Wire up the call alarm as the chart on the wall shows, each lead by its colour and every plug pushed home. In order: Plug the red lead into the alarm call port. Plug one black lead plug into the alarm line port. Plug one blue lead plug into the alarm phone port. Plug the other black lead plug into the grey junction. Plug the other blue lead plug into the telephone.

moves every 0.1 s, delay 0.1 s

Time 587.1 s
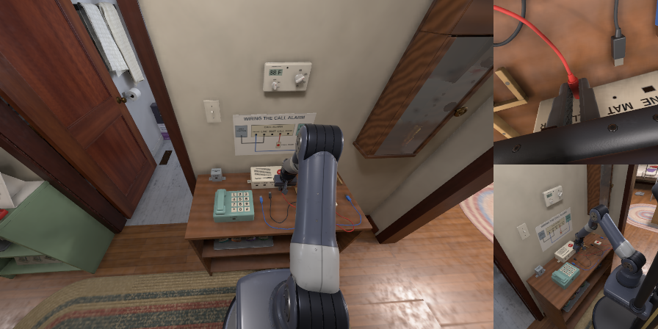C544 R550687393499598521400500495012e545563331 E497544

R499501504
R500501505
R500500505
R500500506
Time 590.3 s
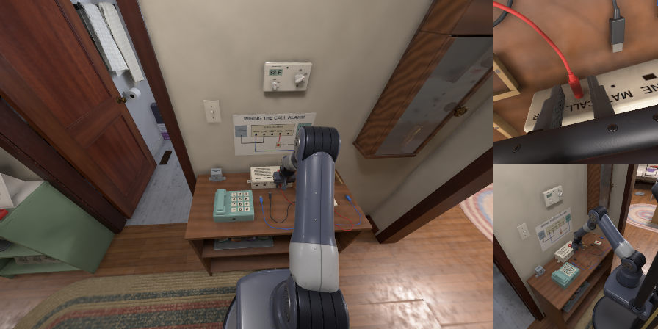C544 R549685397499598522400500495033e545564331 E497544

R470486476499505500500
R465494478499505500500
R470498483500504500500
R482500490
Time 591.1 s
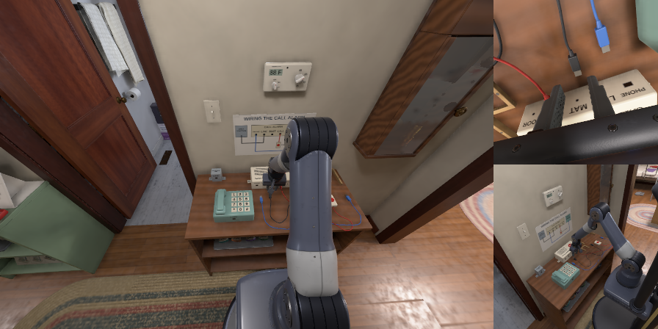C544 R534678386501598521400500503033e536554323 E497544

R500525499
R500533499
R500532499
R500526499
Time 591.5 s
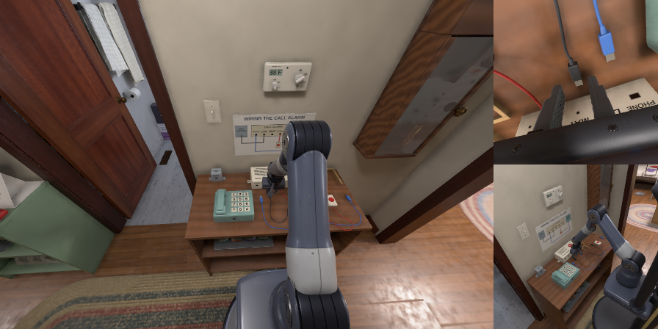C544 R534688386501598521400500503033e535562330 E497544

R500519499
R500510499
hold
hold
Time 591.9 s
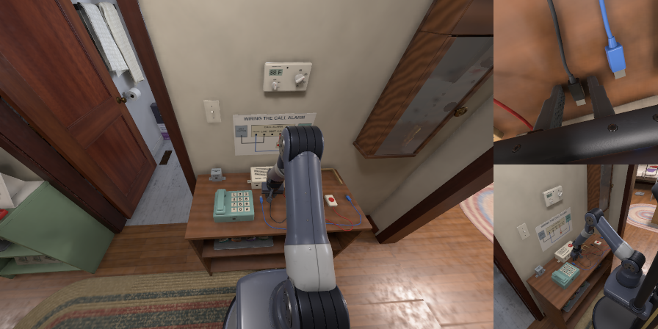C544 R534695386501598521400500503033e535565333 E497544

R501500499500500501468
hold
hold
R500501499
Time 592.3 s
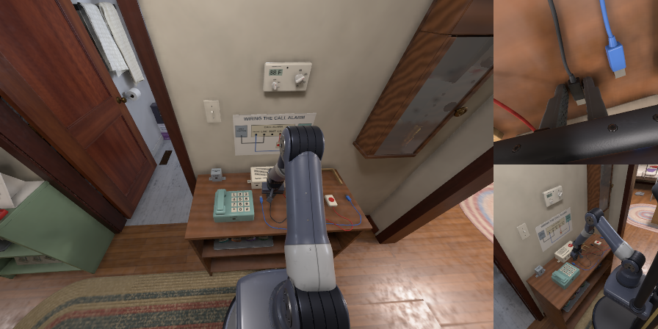C544 R534695386500598521400499503018e536565333 E497544

hold
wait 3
R497493501
R494486502
R489482505500498500500
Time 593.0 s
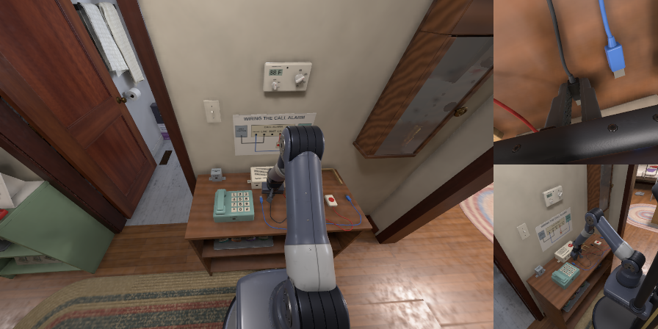C544 R534694386500598521400499503014e535564332 E497544

R485485507500495500500
R484491508500494500500
R487497506500495500500
R493500503
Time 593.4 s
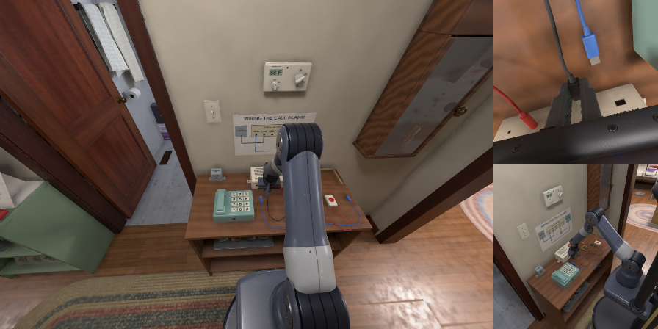C544 R528688389499598521400500498014e532561330 E497544

R498500501
hold
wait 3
R501500500
R502500502501500500500
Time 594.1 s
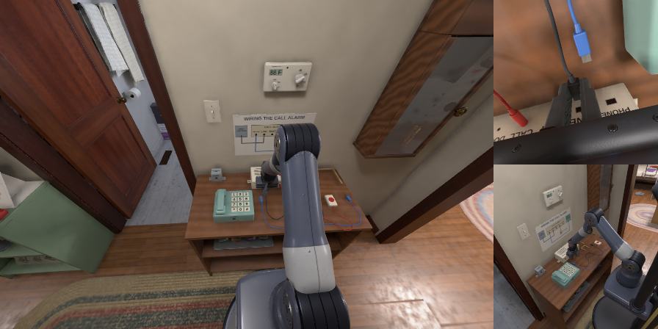C544 R526687390499598521400500495014e531562330 E497544

R503500503
R504501504
R503501504
R501501504
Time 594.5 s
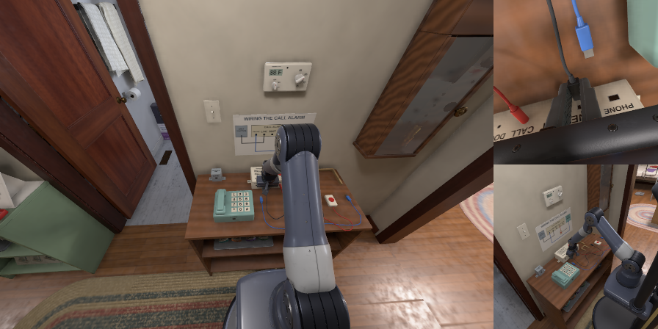C544 R527687392499598522400500495014e532562331 E497544

R500501504
R500501504
R500501504
R500500504
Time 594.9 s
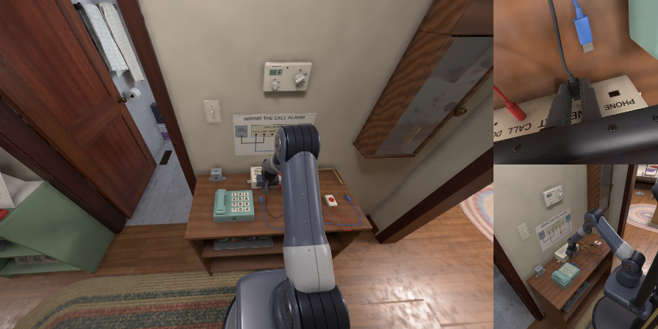C544 R527687394499598521400500495014e532563331 E497544

R500500505
R500500507501499500500
R500501507
R500501507
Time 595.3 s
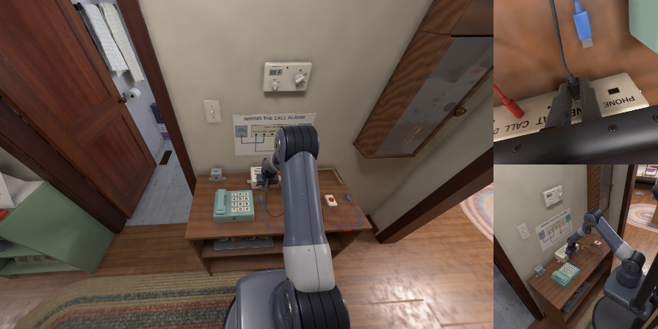C544 R527687395499598521400500495014e532564332 E497544

R500501508
R500501510
hold
R500501506
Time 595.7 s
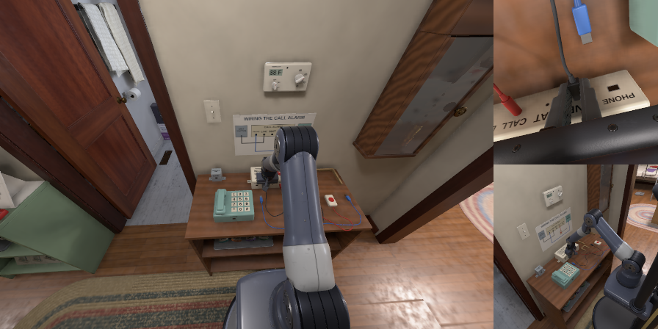C544 R527687397499598520400500494014e532565333 E497544

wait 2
R500501502
R500501498
R501500497
hold
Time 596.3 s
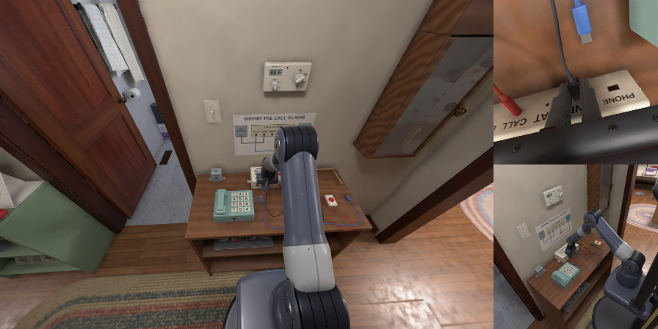C544 R527687396499598522400500495014e532565332 E497544

hold
R500500499500501500518
hold
R501500500500500500500
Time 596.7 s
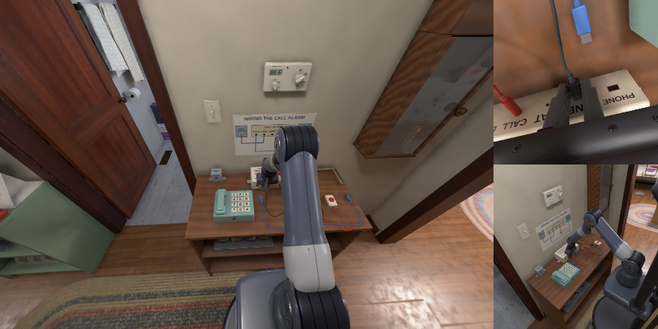C544 R527687396499598522400500495022e532564332 E497544

hold
hold
R500501499
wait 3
R501489494
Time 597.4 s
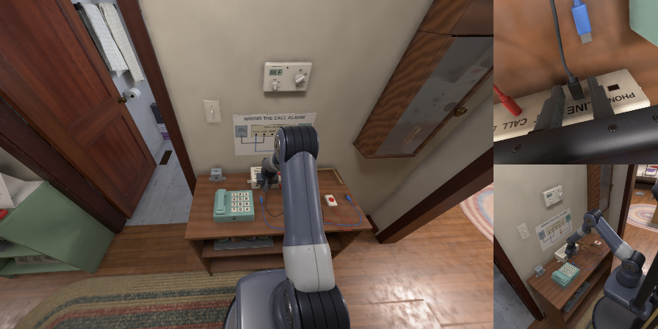C544 R527687396499598522400500495032e532565332 E497544

R500479486
R494478475500499500500
R489485467499497500500
R487493467499497500500
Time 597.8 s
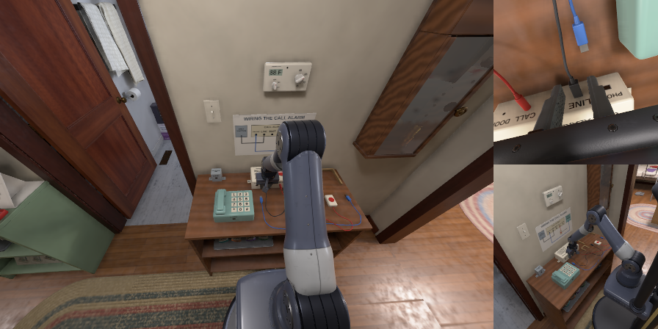C544 R525680389499598522400500494032e532558327 E497544

R488498472499498500500
R493501483
hold
hold
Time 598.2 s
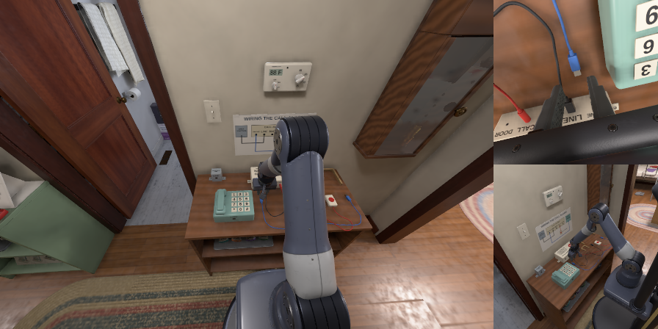C544 R521679379498598521400500491032e529552321 E497544

hold
R500512499500501500489
R499524498500502500500
R499531499500502500500
R500531499500502500500
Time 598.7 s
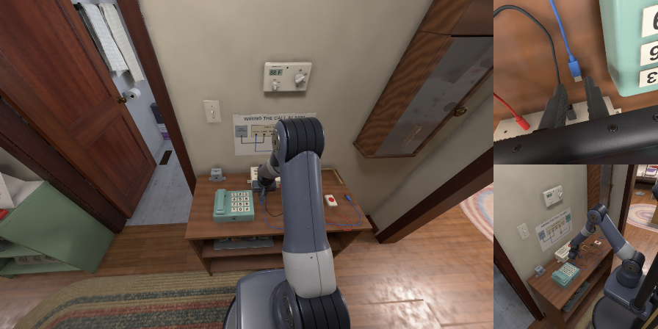C544 R521684379499598521400500493021e528555324 E497544

R501526499
R501518499
R501509499
R500503499
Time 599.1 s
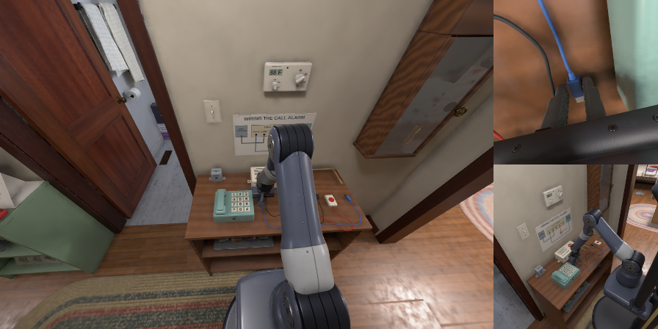C544 R521694379499598520400500494021e527563330 E497544

hold
R500501499500500500479
hold
hold
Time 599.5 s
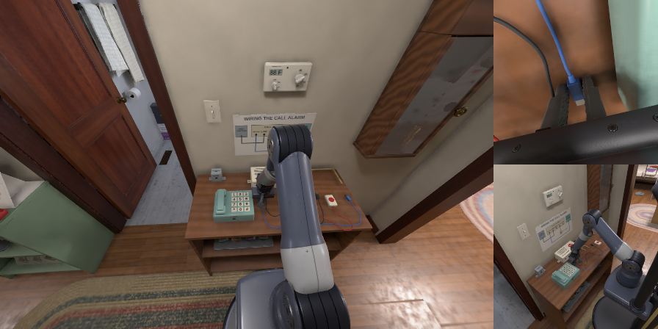C544 R521695379499598520400500494018e527563331 E497544

hold
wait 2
R499492503
R496484508
R491481516
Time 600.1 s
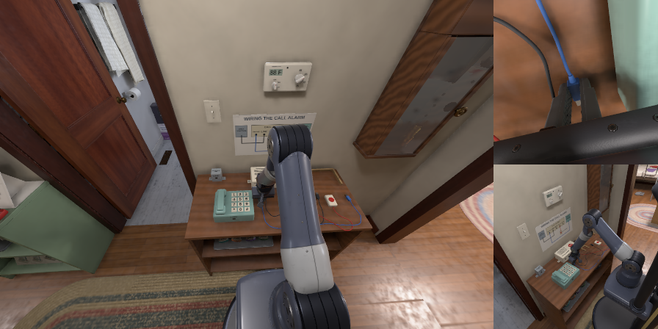C544 R521694379499598520400500494014e527562330 E497544

R488485521
R489493520
R491499516
R495501508
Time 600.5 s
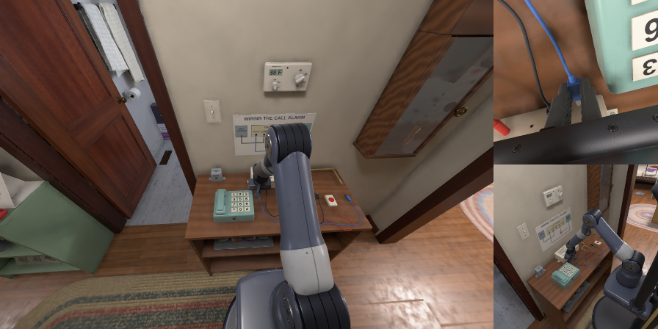C544 R516688387499598520400500495014e525562329 E497544

hold
hold
hold
hold
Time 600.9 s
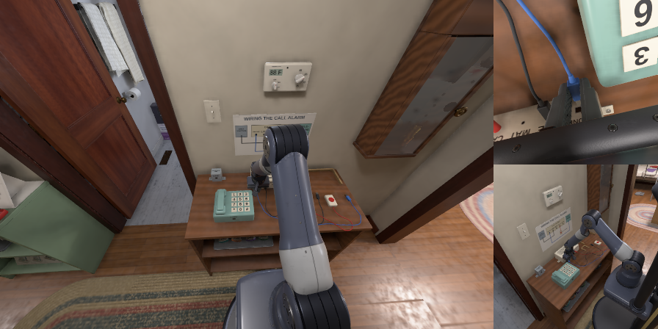C544 R515688390499598520400500494014e525563330 E497544

hold
R501500499
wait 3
R501500500
R502500502
R504500503
R504501503
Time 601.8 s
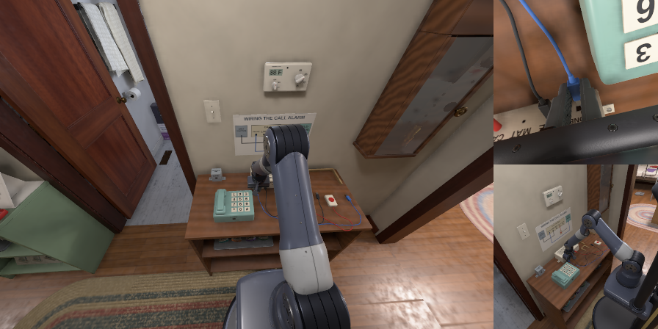C544 R515687390499598520400500495014e525563330 E497544

R503501504
R501501504
R500501504
R500501504
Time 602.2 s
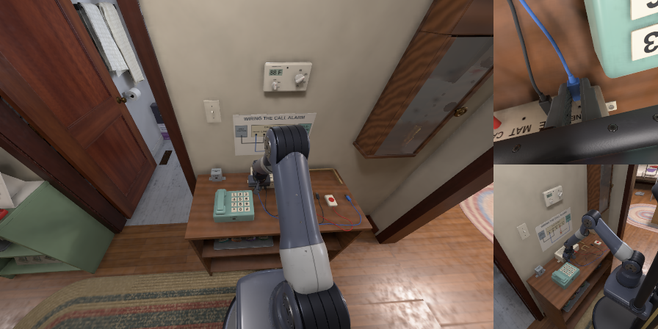C544 R516688392499598520400500494014e526564331 E497544

R500500505
R500500505
R501500506
R501500506
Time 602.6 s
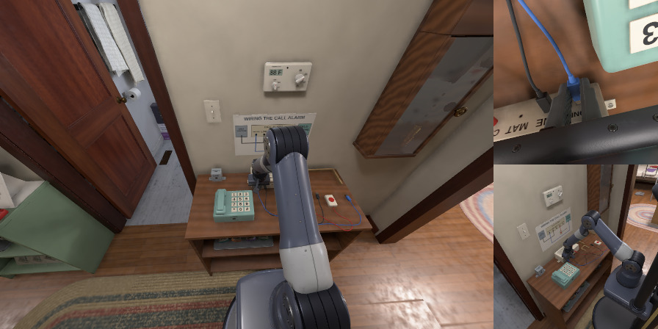C544 R516688394499598520400500494014e525565332 E497544

R501501506
R501501507
R501501509
R500501510
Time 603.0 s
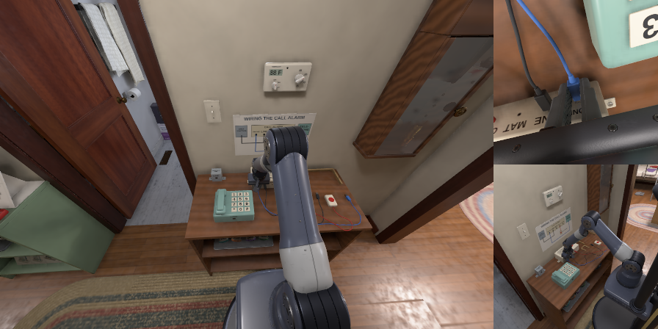C544 R516688395499598519400500494014e526565333 E497544

R501501510
hold
hold
R501501502
R501501498
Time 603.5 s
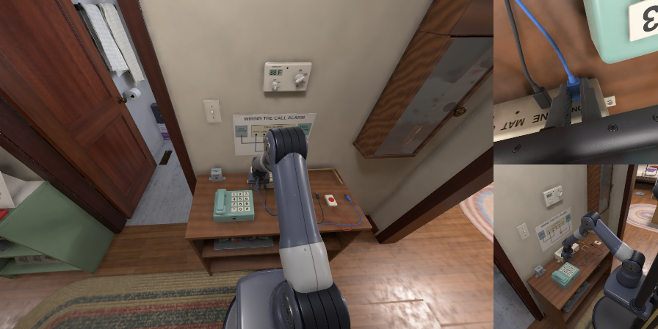C544 R516688396499598519400500494014e526566333 E497544

R501501497
hold
hold
R501500498499501500518
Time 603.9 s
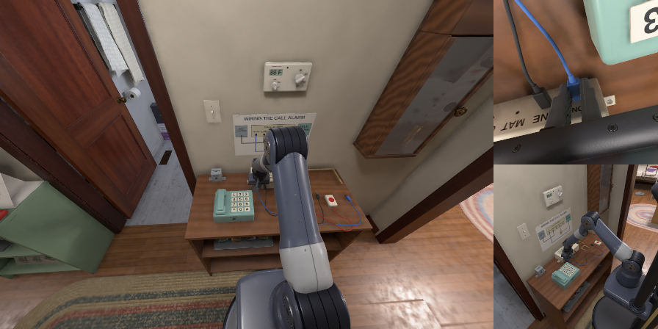C544 R516688395499598521400500494014e526565332 E497544

R501500499
R501500500500500500500
R501501500
hold
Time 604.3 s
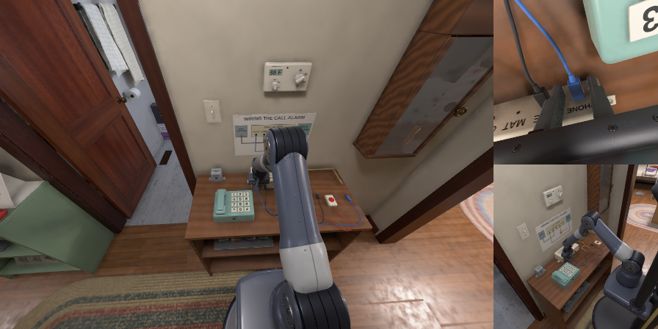C544 R516687396499598520400500495032e526565332 E497544

hold
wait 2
R501487493
R506475487
R525477487
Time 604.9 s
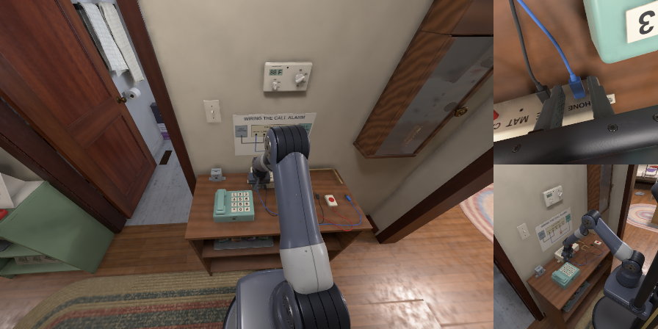C544 R517682393499598520400500495032e526561329 E497544

R545487490500501500500
R557495492
R561499493500501500500
R563501493500502500500
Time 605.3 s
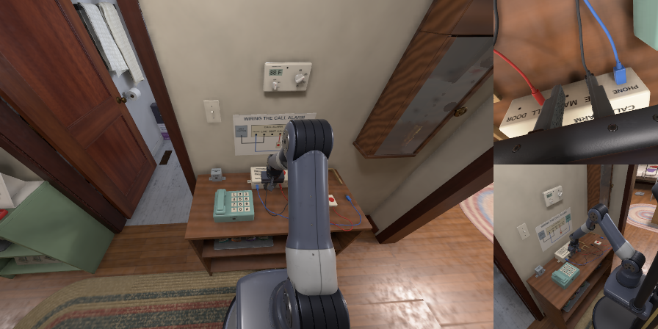C544 R536679390499598520400500496032e535557326 E497544

R561501493
R562500494
R561500494500501500500
R563501493500502500500
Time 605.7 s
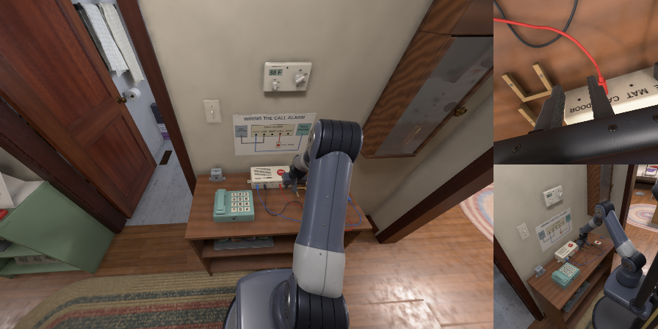C544 R562679388499598520400500497032e550556325 E497544

R562501493
R560501494501501499500
R558501494501501499500
R548501494
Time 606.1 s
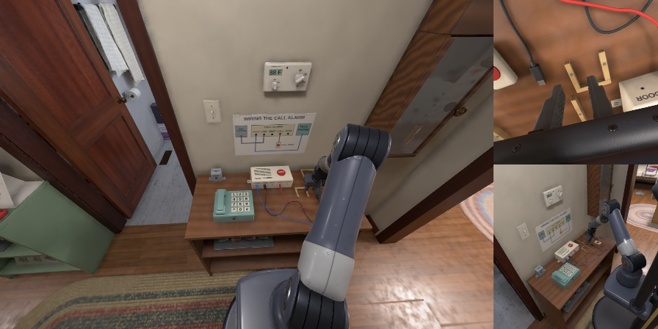C544 R588679385499598521400500499032e564559322 E497544

R536500496500501500500
R520500497
R507500499500501499500
hold
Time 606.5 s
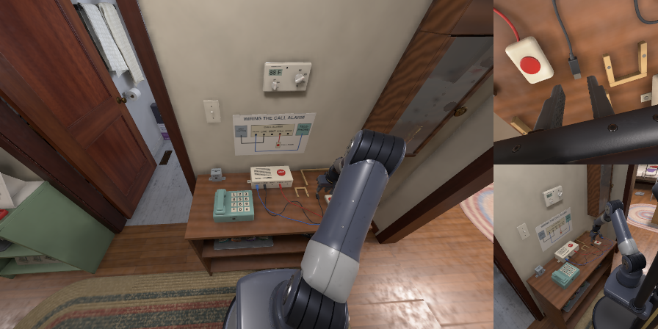C544 R602679384499598521400499500032e573562321 E497544

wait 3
R499501499
hold
R499500500
R499500500
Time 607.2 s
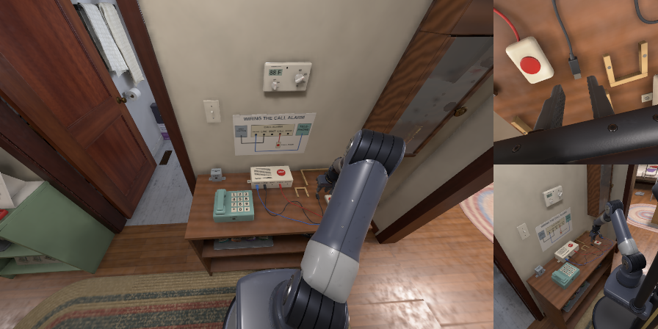C544 R601679384500598521400500501032e573562321 E497544

hold
hold
R500512501500501500500
R499524502500503500500
R499531502500503500500
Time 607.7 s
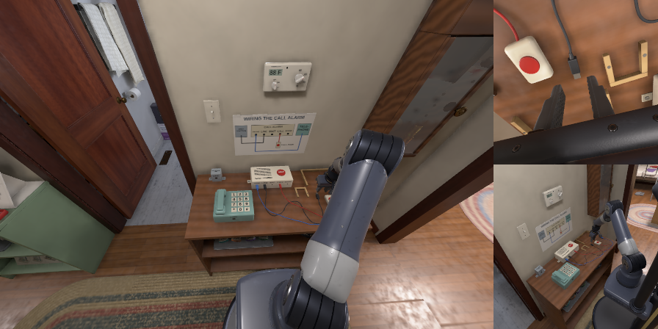C544 R601682385500598521400500502032e573565324 E497544

R500531500500503500500
R500526499
R500518499
R500509499
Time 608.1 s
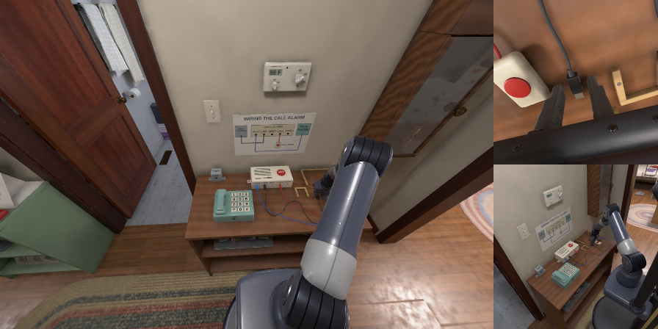C544 R601693385501598520400500506032e575571327 E497544

hold
hold
R500500499500500500468
hold
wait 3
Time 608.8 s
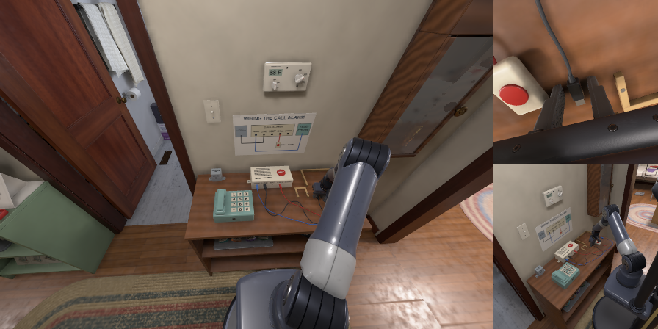C544 R601695385501598520400500505032e576572328 E497544

hold
hold
hold
hold
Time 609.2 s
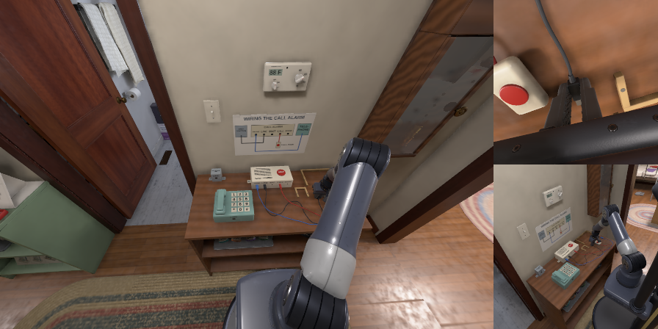C544 R601695385501598520400500505014e576572328 E497544

hold
R495489499
R488478499
R475473500
R462474502500499500500
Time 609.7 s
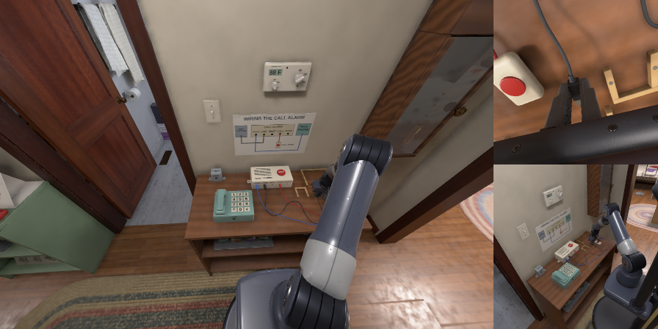C544 R598689385501598521400500506014e573568326 E497544

R451479503
R446485503500499500500
R444488504500499500500
R443488504500498501500
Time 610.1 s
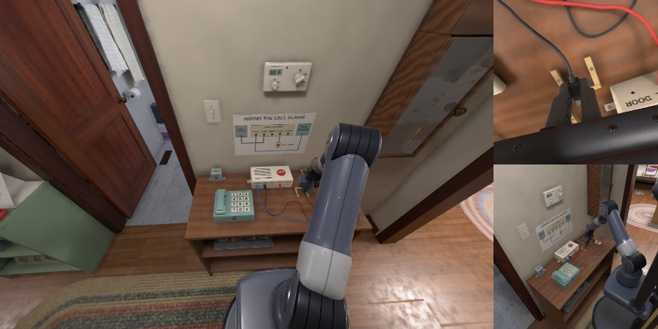C544 R576680386501598521400501504014e561559324 E497544

R443490504
R443490505500499500500
R443491506500499500500
R443492507
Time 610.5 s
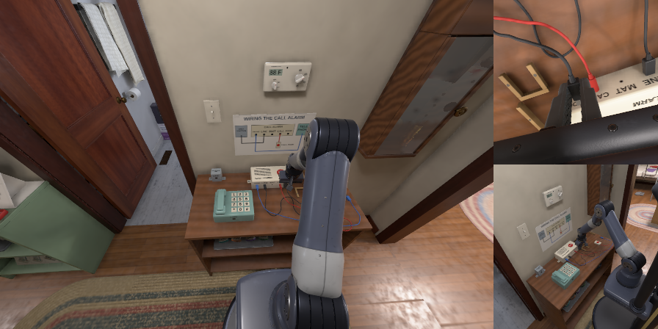C544 R552675389501598521400501502014e547555323 E497544

R444495509500498501500
R444496510
R444498511
R443499511500499500500
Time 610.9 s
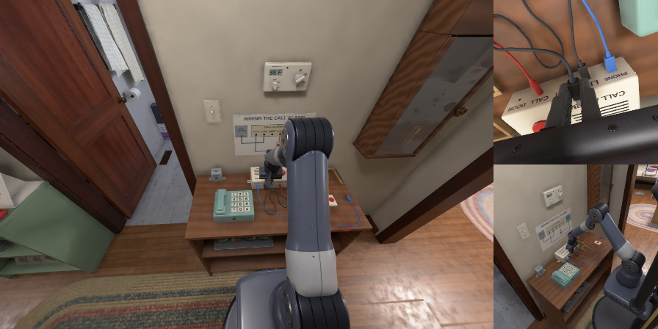C544 R527673393500598520400500500014e534554324 E497544

R443500513500498500500
R444501513
R444503511501499501500
R444506509501499501500
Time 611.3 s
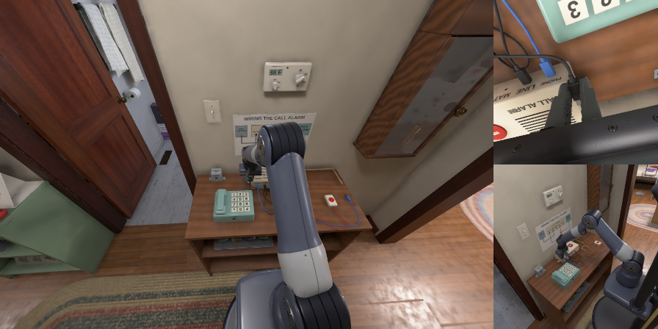C544 R502673398500598520400501499014e521559326 E497544

R444510507500499501500
R445514505500498500500
R446518502
R447520500
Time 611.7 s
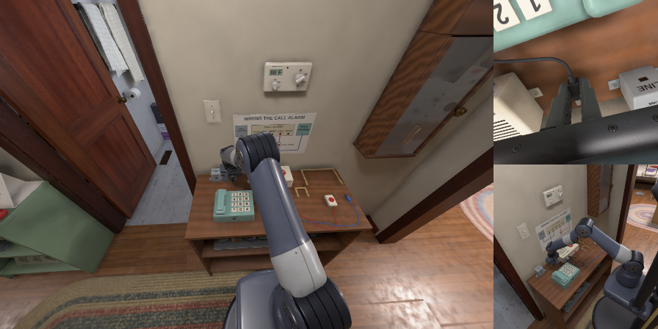C544 R478678401500598520400501496014e508568329 E497544

R451519500500499501500
R457517500
R466513499501499501500
R477509499
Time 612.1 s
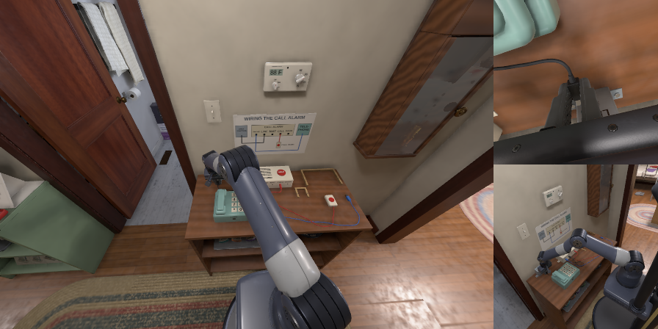C544 R458686401500598520400501496014e496581330 E497544

R488505499
hold
hold
hold
hold
